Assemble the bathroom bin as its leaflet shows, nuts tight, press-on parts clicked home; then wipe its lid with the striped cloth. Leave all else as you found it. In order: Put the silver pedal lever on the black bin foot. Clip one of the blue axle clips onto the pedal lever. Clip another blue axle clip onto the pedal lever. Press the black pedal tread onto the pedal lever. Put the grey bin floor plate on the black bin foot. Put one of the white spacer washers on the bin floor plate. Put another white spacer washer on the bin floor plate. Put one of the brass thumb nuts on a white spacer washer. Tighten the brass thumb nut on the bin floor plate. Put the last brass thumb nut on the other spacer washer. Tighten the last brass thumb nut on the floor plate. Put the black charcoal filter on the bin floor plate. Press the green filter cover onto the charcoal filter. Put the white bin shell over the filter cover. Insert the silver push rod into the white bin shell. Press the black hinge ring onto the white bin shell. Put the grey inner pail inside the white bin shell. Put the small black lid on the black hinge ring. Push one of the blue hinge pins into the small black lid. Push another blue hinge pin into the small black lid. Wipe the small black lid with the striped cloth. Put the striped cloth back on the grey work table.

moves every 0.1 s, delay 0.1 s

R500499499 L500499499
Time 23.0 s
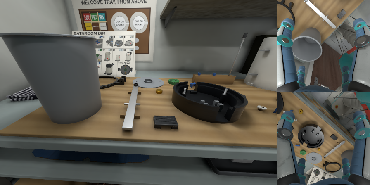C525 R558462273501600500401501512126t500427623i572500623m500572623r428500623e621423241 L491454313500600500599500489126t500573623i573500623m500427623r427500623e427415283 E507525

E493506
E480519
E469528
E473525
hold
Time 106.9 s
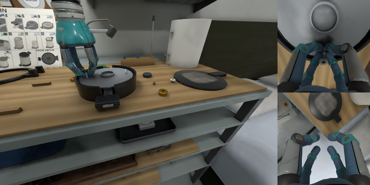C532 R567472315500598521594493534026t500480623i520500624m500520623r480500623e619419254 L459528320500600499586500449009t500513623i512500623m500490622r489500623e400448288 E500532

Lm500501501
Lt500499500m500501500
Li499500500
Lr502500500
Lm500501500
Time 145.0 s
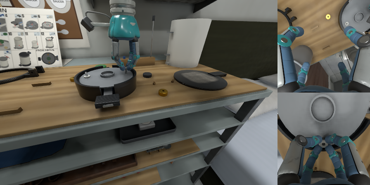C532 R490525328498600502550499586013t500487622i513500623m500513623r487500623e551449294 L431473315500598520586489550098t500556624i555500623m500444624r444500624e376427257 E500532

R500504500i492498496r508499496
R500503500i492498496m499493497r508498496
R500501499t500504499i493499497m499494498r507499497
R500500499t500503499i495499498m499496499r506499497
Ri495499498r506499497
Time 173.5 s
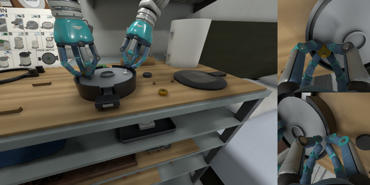C532 R493526335465591477592530475013t500487623i513500623m500513623r487500623e561459298 L459527320500600500585500552018t500516623i515500623m500484623r483500622e400445288 E500532

L501500499500556500500
L501500499500556500500
L501500499500555500500e499505501
L501500499500556500500
L500500498500555500500
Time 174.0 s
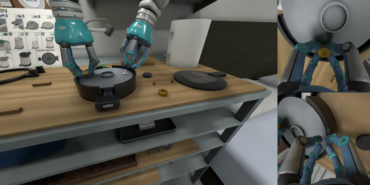C532 R493526335465591477592530475012t500487623i513500623m500513623r487500623e561459298 L459527320500600500588500453018t500516623i515500623m500484623r483500622e399449288 E500532

Rm500509503 L500500499499555500500
L500500499499555501500
L500500499500555501500e500504501
L499500499500555500500
L499500499500555500500
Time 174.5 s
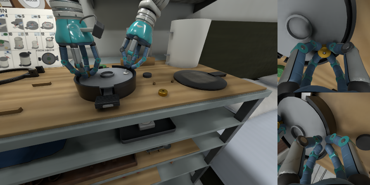C532 R493526335464591477592530475013t500487623i513500623m500513623r487500623e560459298 L459527320500600500505500400018t500516623i515500623m500484623r483500622e398452289 E500532

L499500499500554500500t500486493i481501489m500519489r517501491
L499500500500555500500e499502500
L499500500500551500500
L499499500500532501500
L499499500500512500500
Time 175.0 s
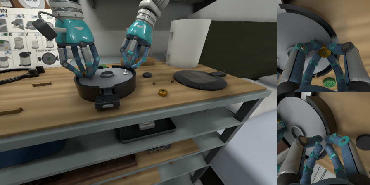C532 R493526336464591477592530475013t500487623i513500623m500513623r487500623e560459298 L459527320500600500421500438018t500516623i515500623m500484623r483500622e397454289 E500532

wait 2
Lt500489495i486501492m501515492r513501494
Rm500509504 Lt500496499i495500498m500505498r505500499
Lt500501500i501500500m500499500r499500500
Lt500502500i502500500m500498500r498500500
Lt500503500i503500500m500497500r497500500
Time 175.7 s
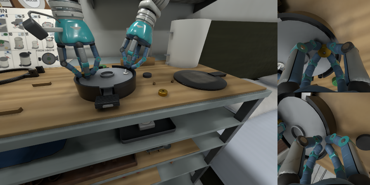C532 R493526336464591477592530475013t500487623i513500623m500513623r487500623e560459298 L459527320500600500418500442021t500517623i516500623m500482623r481500623e397454289 E500532

Lt500504500i503500500m500497500r497500500
hold
Ri506500503 Li503500500m500498500r500500499
Lr500500499
Lr500500501
Lr500500501
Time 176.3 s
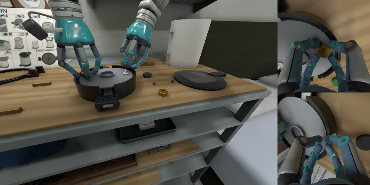C532 R493526335464591477592530475013t500487623i513500623m500513623r487500623e560459298 L459527320500600500418500442029t500521623i521500623m500479623r479500623e397454289 E500532

L500498500
Rm500509505 L500498500500496500500
L500498500500477500500
L500499500500457500500i501500500m500499500r499500500
L500499500500447500500
L500499500500446500500e503494500
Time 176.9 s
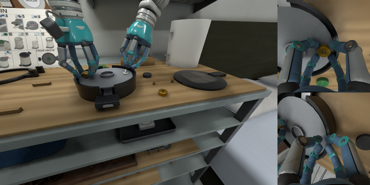C532 R493526336465591477592530475012t500487623i513500623m500512624r487500623e561459298 L459527320500600500460500409030t500522623i522500623m500478623r478500623e397453289 E500532

Rm500510504 L500499500500445500500
L500499500500445500500
Ri507500502 L500499500500445500500
L500499500500445500500e502493499
L500499500500445499500
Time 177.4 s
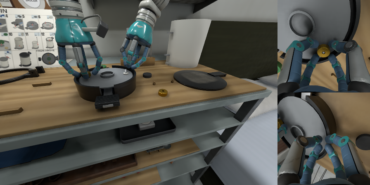C532 R493526335465591477592530475012t500487623i513500623m500512623r487500623e560459298 L459527320500600500558500418030t500522623i522500623m500478623r478500623e398450289 E500532

Rm500511504 L500499500500445499500
L499499500500445500500e503492499
Ri506500503 L499500500500445500500
Rm500512504 L500499500500446500500
L500499500500445500500
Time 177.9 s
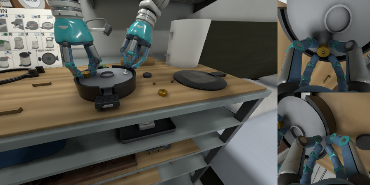C532 R493526335465591477592530475012t500487623i513500623m500512623r487500623e560459298 L459527320500600500600500507030t500522623i522500623m500478623r478500623e400447288 E500532

L500499500500445500500e504492499
Rm500512504 L500499500500445500500
L500499500500445500500
L500499500500446499500e505491499
Rm500512504 L500499500500446500500
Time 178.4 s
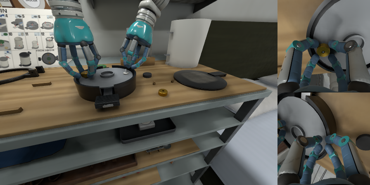C532 R493526335465591477592530475012t500487623i513500623m500513623r487500623e561459298 L459527320500600500545500589030t500522623i522500623m500478623r478500623e402442287 E500532

L500499500500445500500
L500500500500445500500
L500500500500446500500e508489498
L501499500500446500500
Ri507500504m500512505 L500498500500446500500
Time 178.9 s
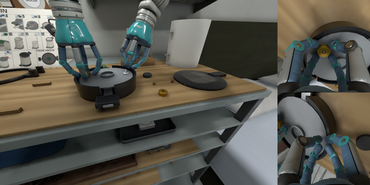C532 R493526335464591477592530475012t500487623i513500623m500513623r487500623e560459298 L459527320500600500447500585030t500522623i522500623m500478623r478500623e406437287 E500532

L500499500500445500500
L500499499500445500500
L500499499500445500500
L500499500500449500500
Ri508500503 L500499500500468500500
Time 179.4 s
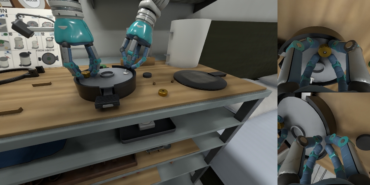C532 R493526336464591477592530475013t500487623i512500623m500513623r487500623e561459298 L459527320500600500400500501030t500522623i522500623m500478623r478500623e410432286 E500532

hold
hold
Ri509500503 L500499500500500500500t500495500i496500500m500504500r504500500
Li495500500m500505500r505500500
Lt500494500i495500500m500505500r505500500
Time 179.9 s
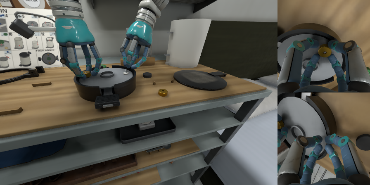C532 R493526335464591477592530475012t500487623i512500623m500513623r487500623e561459298 L459527319500600500400500490024t500519624i520500623m500480623r480500623e411431286 E500532

Rm500513505 Lt500499500i495500500m500505500r505500500
Li495500500m500505500r500500499
L500500500t500500499i495500500m500505500r500500499
L500500500t500497499i498500499m500502499r503500499
Lt500483492i480500488m500520488r523500488
Lt500474484i468500475m500533475r536500476
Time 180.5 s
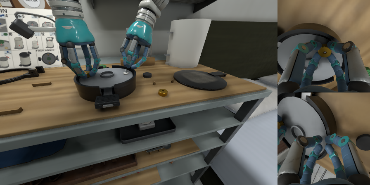C532 R493526335464591477592530475012t500487623i513500623m500513623r487500623e560459298 L459527319500600500400500490019t500518624i515500624m500485624r482500623e411432286 E500532

Ri509500504 Lt500473482i466500473m500534472r536500473
hold
Ri510500504 Lt500474482i466500472m500534472r536500472
Lm500535471
Lt500473481i465500471m500536470r537500470
L500499500t500472480i465500469m500536469r538500469
L500502500i464500468m500537468
L500504500500504499500t500471479m500537467r539500468
L500504500500522499500t500470477i462500465m500539464r540500464
L500503500499542500500t500468474i460500460m500541459r543500459e495509503
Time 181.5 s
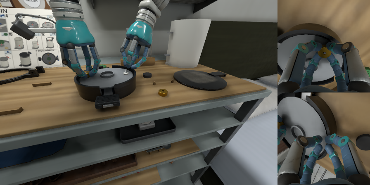C532 R493526336464591477592530475012t500487623i513500623m500513623r487500623e560459298 L459527320500600501400500497016t500516623i513500622m500486622r484500623e410433286 E500532

L500503500499552500500t500467473i460500459m500541458
L501503501500554500500
Ri511500503 L501503500500554500500
L501503500500554500500
L501503500500555500500
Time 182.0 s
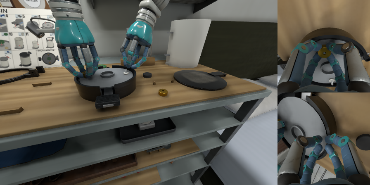C532 R493526336465591477592530475012t500487623i513500623m500513623r487500623e561459298 L459527320500600500440500580015t500515623i513500622m500486622r484500622e405438287 E500532

Ri510500504 L501503500500555500500
L502503500499555500500e496510503
Rm500514505 L502503500499554500500
L502503500500554500500
L502502500500554500500
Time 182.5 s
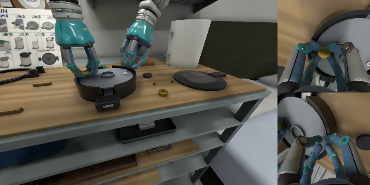C532 R493526336465591477592530475013t500487623i514500623m500513623r487500623e561459298 L459528320500600500535500594015t500515622i514500622m500486622r484500622e402443288 E500532

L502502499500555500500
Ri509500504 L502502499499555500500e498509502
L502502499499555500500
L502502499500555500500
L501502499500554500500e497507501
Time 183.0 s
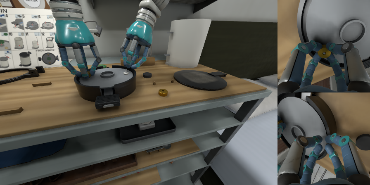C532 R493526336465591477592530475013t500487623i513500623m500513623r487500623e561459298 L459527320500600500598500520015t500515622i513500622m500486622r484500622e400447288 E500532

L501502499500554500500
Rm500514506 L501502498500555500500
L501502498499555500500
L500502499499555501500e499505501
Rm500514505 L500502498500555501500
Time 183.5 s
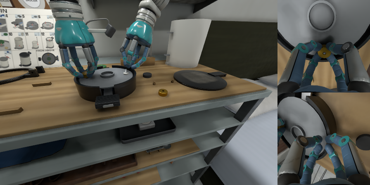C532 R493526335464591477592530475012t500487623i514500623m500513624r487500623e561459298 L459528320500600499570499428015t500515622i513500622m500486622r484500622e398450289 E500532

L500502498500555500500
Ri508500504 L500502499500556500500
L499502499500557500500e499506501
L499502499500553501500
L499502499500534501500
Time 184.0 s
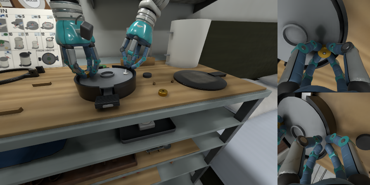C532 R493526336464591477592530475012t500487623i513500624m500513624r487500623e560459298 L459528320500600500479500402016t500515622i514500622m500486622r484500622e397453289 E500532

L500502499499515500500
Ri508500503m500514504
hold
R500507498
R501503499m500514504 L500502499500502500500
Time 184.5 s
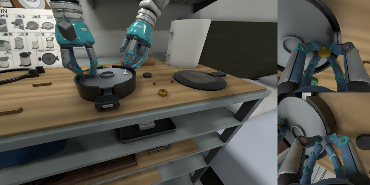C532 R493526336464591477592530475013t500487623i513500624m500513623r487500623e561459298 L459528320500600500462500407016t500515622i514500622m500485622r484500622e397453289 E500532

R503498500t500496500i512500503m500518504r496500501 L500502499500498500500
R507490502500499500500t500489500i520500502m500526502r489500501 L499502499500494500500
R510483502501497500500i518500500m500524500r490500500 L500502499500491500500
R511484498504493499500i504500498m500501498 L500502499500491500500
R511492492506488498500i496500498m500490498 L500502499500494500500t500474482i465499472m500535471r536499472
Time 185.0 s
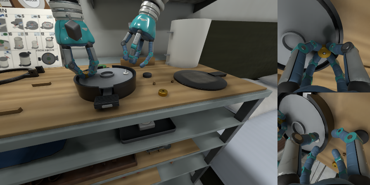C532 R496521336466591477594530481046t500477623i530500625m500536625r478500623e564456297 L459528320500600500478500403016t500515622i514500622m500486622r484500622e397453289 E500532

R512499489507485498500i494500498m500488498e510487498 L500501499500497500500t500491495i486500493m500514493r514500493
R512502488508484498500i495500499r499500500 Lt500501500i501500500m500499500r499500500
R512504487508483498500 L499500499t500502500i502500500m500498500r498500500
R512504486508483498500 L499497499t500503500i502500500m500497500r498500500
R512504486508483498500 L498489499t500503500i503500500m500497500r497500500
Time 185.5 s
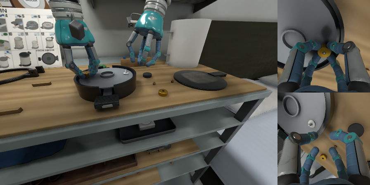C532 R503522329476595482595527514035t500476623i524500623m500524623r476500623e570450296 L459527320500600500480500402022t500518623i517500623m500483623r481500623e397453288 E500532

R512503486509483498500 L496479498t500504500i506500500m500495500r496500500
R512504486508483498500 L491468496502498500500i506500500e491482490
R512504486507483497500 L485461495504496500500t500503500m500495500r496500500e485476484
R512504486506482496500 L479456495505495500500t500511500i511500500m500488500r489500500
R512504486506482496500 L475454494505495500500t500514500i514500500m500485500r486500500
